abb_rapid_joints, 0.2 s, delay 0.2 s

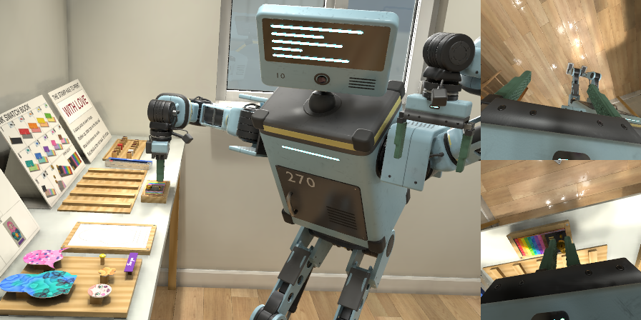R joints 134 114 -92 138 -87 99 -105, 261 -468 881, 0 0 -100, 76 65 0, 16. L joints 33 122 37 117 -43 103 -137, 327 338 1135, 0 0 -100, 0 -100 0, 110. Torso joints 328. Base. Camera 1310 581 1378, -78 -56 -28, -59 80 7
T_ROB_R: MoveAbsJ [134.5,113.9,-92.4,138.3,-86.7,99.2,-105.4], vmax, fine, tool0;
T_ROB_R: g_MoveTo 16.1;
T_ROB_L: MoveAbsJ [33.3,121.9,36.9,116.8,-43.3,103.1,-136.8], vmax, fine, tool0;
T_ROB_L: g_MoveTo 110.0;
Set_torso [328.0];
Set_base [0.0,0.0,0.0];

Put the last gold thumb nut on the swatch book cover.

T_ROB_R: MoveAbsJ [133.6,114.3,-93.7,138.7,-88.1,97.5,-105.6], vmax, fine, tool0;
T_ROB_R: g_MoveTo 10.5;
Set_base [-0.1,-0.1,0.0];
